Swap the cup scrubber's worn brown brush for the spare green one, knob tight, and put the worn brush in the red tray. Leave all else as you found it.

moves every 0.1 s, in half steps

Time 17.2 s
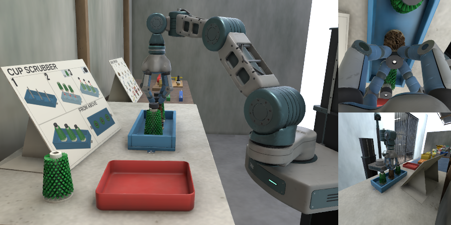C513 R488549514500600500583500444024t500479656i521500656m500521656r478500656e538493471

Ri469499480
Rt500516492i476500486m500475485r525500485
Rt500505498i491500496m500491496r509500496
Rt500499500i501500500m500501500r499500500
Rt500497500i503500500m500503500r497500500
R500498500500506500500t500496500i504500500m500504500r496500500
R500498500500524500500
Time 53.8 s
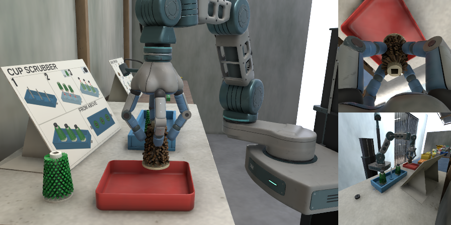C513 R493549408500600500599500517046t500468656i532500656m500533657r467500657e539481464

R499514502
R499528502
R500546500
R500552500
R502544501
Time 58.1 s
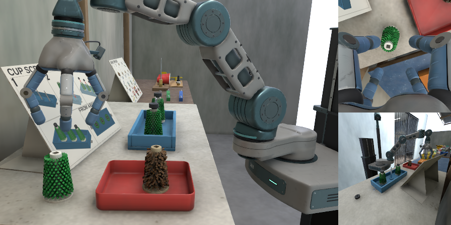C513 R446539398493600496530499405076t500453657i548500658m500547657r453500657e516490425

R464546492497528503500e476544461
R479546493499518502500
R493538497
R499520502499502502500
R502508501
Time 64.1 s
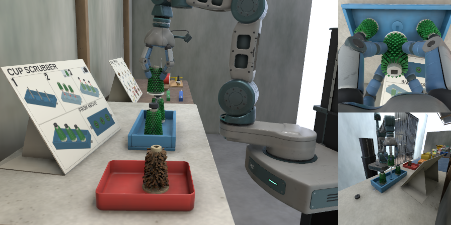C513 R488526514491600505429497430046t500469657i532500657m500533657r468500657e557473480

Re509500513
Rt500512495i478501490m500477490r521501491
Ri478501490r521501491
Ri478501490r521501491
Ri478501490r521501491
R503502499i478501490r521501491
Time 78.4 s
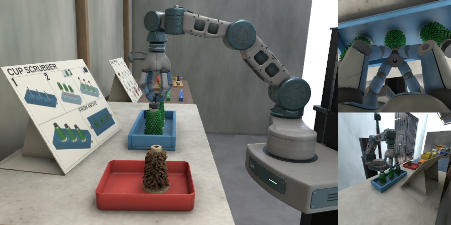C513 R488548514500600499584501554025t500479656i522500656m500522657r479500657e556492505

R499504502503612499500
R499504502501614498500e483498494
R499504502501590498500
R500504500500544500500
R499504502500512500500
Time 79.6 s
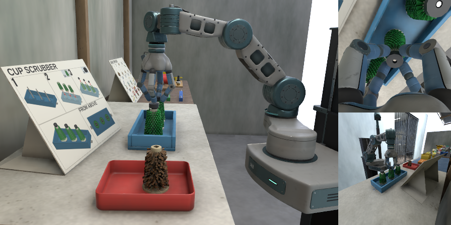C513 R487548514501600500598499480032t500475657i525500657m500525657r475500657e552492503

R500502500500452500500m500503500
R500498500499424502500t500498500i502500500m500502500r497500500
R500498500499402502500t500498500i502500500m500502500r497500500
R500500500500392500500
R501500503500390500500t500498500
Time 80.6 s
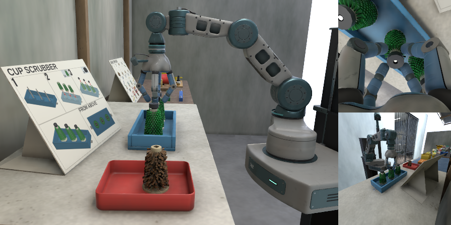C513 R488549513500600500504500600040t500470657i529500657m500529657r471500657e559491508

R497496503500390500500
R500504500500390500500i501500501
R498504499498390499500
R501502498498390499500
R500500500498390499500
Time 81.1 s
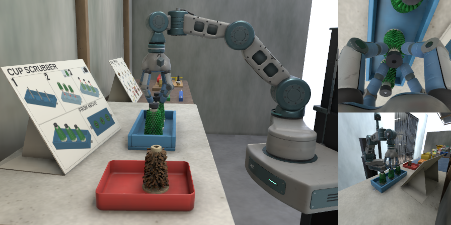C513 R487548514500600500411500547040t500471658i530500658m500529657r471500657e558492511

R502500501500392500500
R500500500500392500500
R500502500498390499500
R500502500498390499500
R500502500500392500500
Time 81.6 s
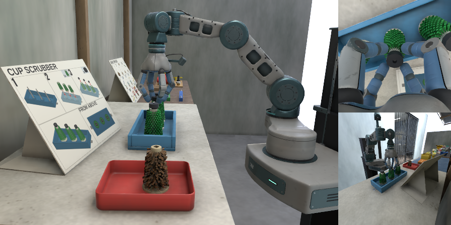C513 R487548514499600500414500449040t500471658i530500658m500529657r471500657e554492515

R500500500500392500500
R500500500501390498500
R500500500501390498500
R500502500501390498500e488498503
R500502500500392500500e502498501
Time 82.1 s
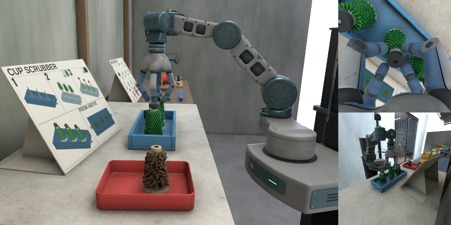C513 R487548514500600500499500400040t500471658i530500658m500529657r471500657e549492517

R503500499500392500500e500498500
R501498498500390500500e496498500
R498500499500390500500e503502499
R500498500500390500500e503498499
R502500501500390500500e497500501
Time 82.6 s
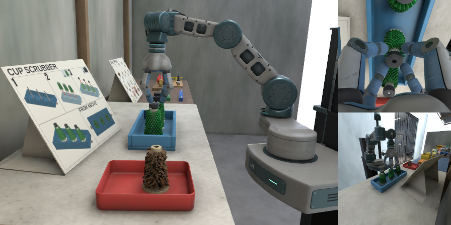C513 R488548514500600500585500447040t500471658i530500658m500529657r471500657e549492517

R497502501500388500500e500502500
R500500500500390500500e505502498
R501498498502398501500
R500500500500434500500e500502500
hold
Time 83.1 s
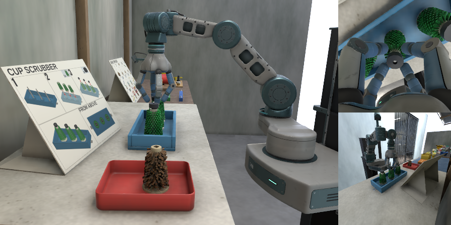C513 R487548514501600500597499523040t500471658i530500658m500529657r471500657e549492517

R502498501
hold
hold
Rt500505500i494500500m500496500r504500500
hold
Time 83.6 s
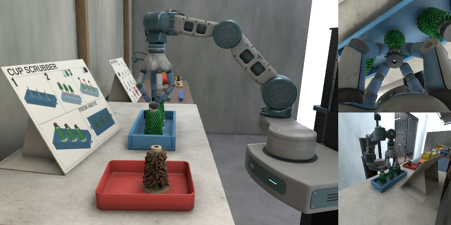C513 R487548514501600500597500524035t500473658i527500658m500527657r472500657e549492517

Rt500505499i494500499m500496500r504500500
R500500500500502500500t500505499i495500499m500496500r504500500
R500500500500512500500t500504500i496500500m500496500r504500500
R500500500500528500500t500504498i492500497m500493497r507500497
R500500500502560501500t500513493i478500488m500479489r521500489
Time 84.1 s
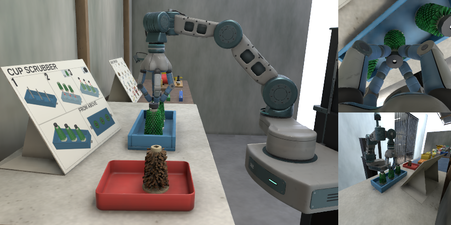C513 R487548514501600500600499508027t500478657i522500657m500523657r477500657e550491517

R500500500502594501500t500520488i469500480m500469481r531500481
R500500500499610502500t500517491i472500483m500472484r527500484
R500498500499612502500t500517491i472500483m500472483r528500483
R501498498500612500500t500518490i470500481m500470481r530500482
R501498498502612501500
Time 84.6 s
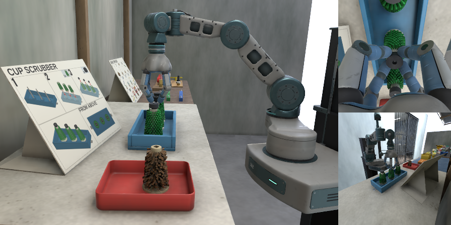C513 R488549514500600499560499420024t500479656i521500656m500522656r478500656e555492515

R498498499502612501500
R498498499500612500500
R498498499500610500500t500519490i469500480m500469481r530500481
R498498499502610501500
R498498499502612501500
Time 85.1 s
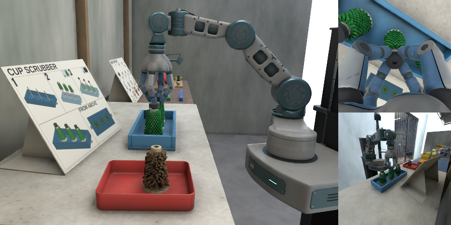C513 R488549514500600500472500404024t500479656i521500656m500522656r478500656e558492511

R498498499500612500500
R497498501500612500500
R497498501500612500500
R497498501500612500500e499496497
R497498501500612500500
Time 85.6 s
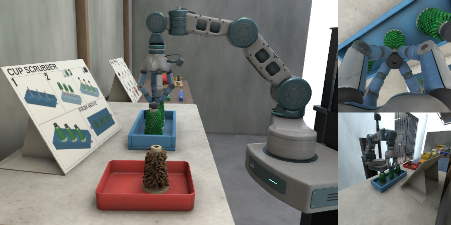C513 R488549514500600500403500476024t500479656i521500656m500522656r478500656e559490509

R499498502502612501500
R499498502502612501500
R499498502500612500500
R499498502499612502500
R499498502499612502500
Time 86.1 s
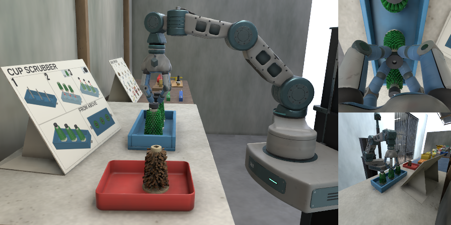C513 R487549514500600500439500579024t500479656i521500656m500522656r478500656e558493506

R499498502500610500500
R499498502501610498500
R499498502501612498500
R501498503502612501500
R502498501502612501500
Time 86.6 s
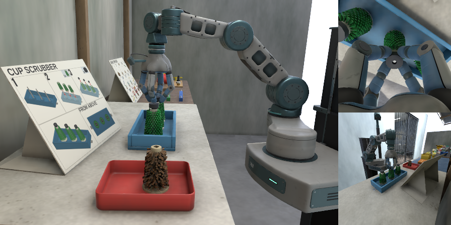C513 R487549514500600500537500593024t500479656i521500656m500522656r478500656e553493503

R502498501500612500500
R500498500501612498500e477492496
R500498500501612498500
R500498500501612498500e487496499
R500498500500612500500e498498499
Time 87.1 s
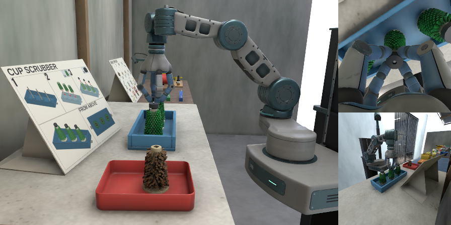C513 R487549514500600500599500515024t500479656i521500656m500522656r478500656e548493502

R500498500500604500500t500518490i470500481m500470482r530500482e500498500
R500498500500564500500
R500498500500524500500
hold
Rt500516492i473500484m500473484r527500485
Rt500510495i482500491m500482491r518500491
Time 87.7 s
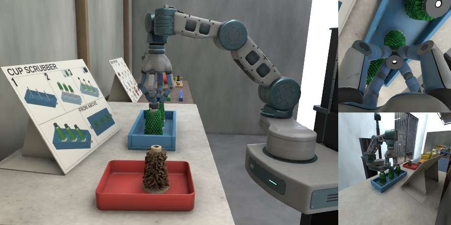C513 R487549514500600500597500475024t500479656i521500656m500522656r478500656e548493502

Rt500503498i494500497m500494497r506500497
R500498500500498500500t500499500i501500500m500501500r499500500
Rt500497500i503500500m500503500r497500500
R501498498500494500500t500496500i504500500m500504500r496500500
R501500498500476500500
R500500500500454500500i503500500m500501500
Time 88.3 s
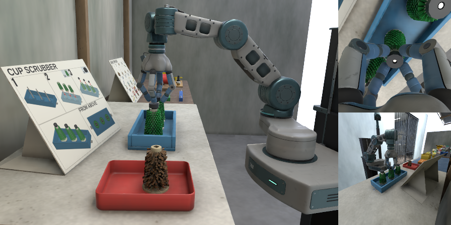C513 R487548514500600500598500480033t500475656i525500657m500526657r474500657e549492502

R500500500500424500500t500498501i503500500m500502500r498500500
R500500500500402500500t500497501i503500500
R500500500500392500500t500497501m500502501r498500501
R500498500499390502500i502500501
R500498500499390502500m500501501
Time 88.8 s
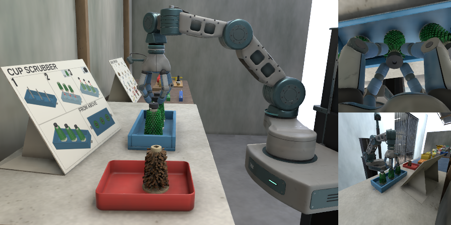C513 R487549514500600500576499565039t500471657i529500657m500529657r471500657e553492503

R502498501499390502500m500501500
R500500500500390500500t500499500
R500500500500390500500
R499498502498392499500
R499496502497392501500
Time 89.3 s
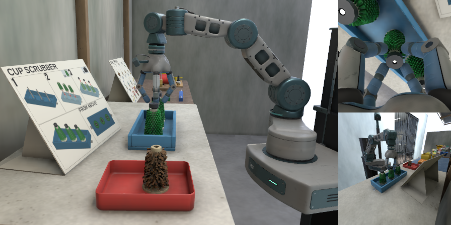C513 R488549514500600501494499600041t500470657i530500658m500530657r470500658e558491506

R499498502497390501500
R500498500500390500500e504504520
R498498499500392500500e498498528
R499498502500392500500
R502506501500390500500
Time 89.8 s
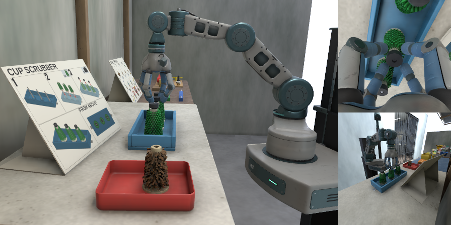C513 R487548514500600501407500538041t500470657i530500658m500530657r470500658e558494511

R501502498498390499500
R500500500498390499500
R500500500498390499500
R500502500500392500500
R500502500500392500500
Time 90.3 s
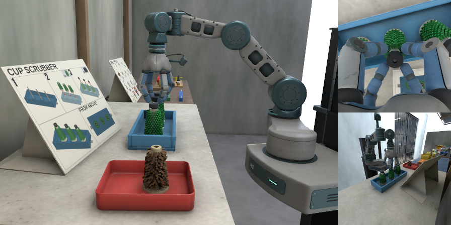C513 R488548514499600500414500449041t500470657i530500658m500530657r470500658e555493515

R500500500501390498500
R500500500501390498500
R498500499501390498500e482498505
R500500500498392499500
R500500500498392499500e491498505
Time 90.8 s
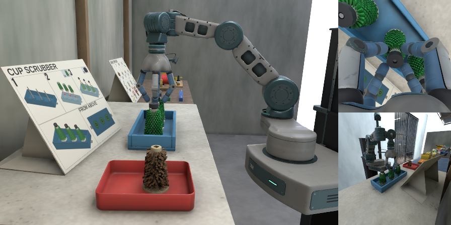C513 R488548514500600500509500400041t500470657i530500658m500530657r470500658e550492517

R500502500500390500500e492500503
R500500500500390500500e497502501
R500500500500390500500e500500500
R502498501500390500500e500500500
R500500500502390501500e505502498
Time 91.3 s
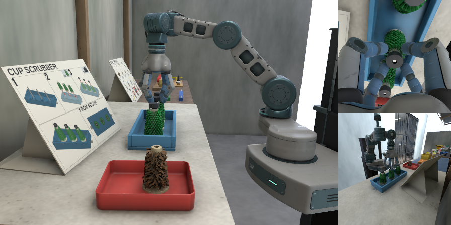C513 R488549514500600499590500456041t500470657i530500658m500530657r470500658e549492517

R500500500502390501500e505502498
R500500500500398500500
R498500499500434500500e496498500
R498500499
hold
